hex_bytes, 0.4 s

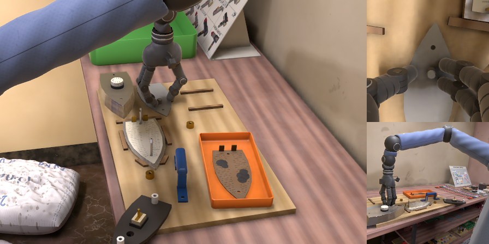R -39 785 1380, 0 100 0, -95 0 -32, 29, tips 0 -27 177, 15 25 178, -15 25 178. Base. Camera 830, 2 53 85, 100 -3 0

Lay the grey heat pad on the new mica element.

7FD7FC803800800800E8880087880180079D801800788801800800800
